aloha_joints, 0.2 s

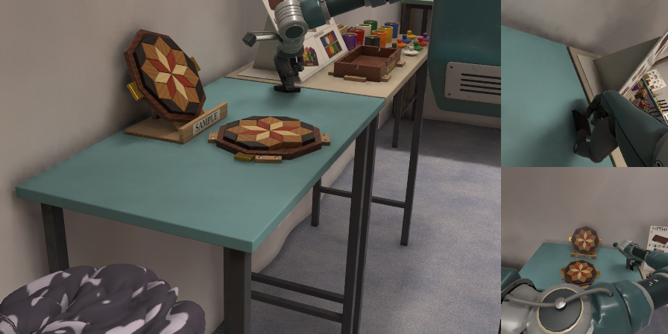R joints 86 67 -107 86 49 -74 85, 539 -497 7, -16 -11 -98, 56 -83 0, 12, tips 17 26 106, 18 63 108, 7 43 74, -10 40 66, -21 39 59. Torso joints 650. Base. Camera -24 1041 479, 37 -85 -39, -92 -40 1
[1.505, 1.177, -1.867, 1.505, 0.859, -1.290, 1.478, 0.13, 0.017, 0.026, 0.106, 0.018, 0.063, 0.108, 0.007, 0.043, 0.074, -0.010, 0.040, 0.066, -0.021, 0.039, 0.059, 0.650, 0.000, 0.000, 0.000]

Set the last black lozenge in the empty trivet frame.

[1.523, 1.187, -1.856, 1.517, 0.866, -1.311, 1.461, 0.00, 0.017, 0.031, 0.105, 0.019, 0.057, 0.105, 0.007, 0.043, 0.071, -0.010, 0.040, 0.063, -0.020, 0.039, 0.056, 0.651, 0.000, 0.000, 0.000]
